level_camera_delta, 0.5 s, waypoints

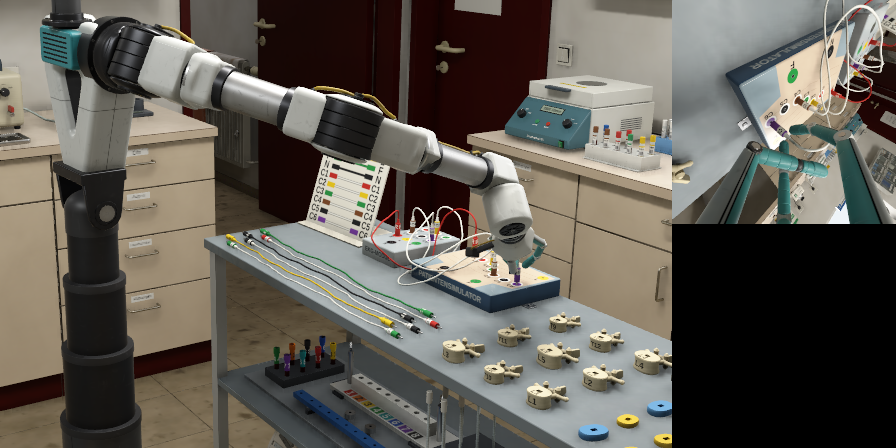R 379 685 2019, 23 62 75, 18 -79 59, 43, tips 0 53 154, 13 8 199, -13 8 199. Base. Camera 763, 0 28 96, 100 -2 0

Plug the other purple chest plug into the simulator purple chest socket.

R500500500500500500477i491495499m510495499 B500500500
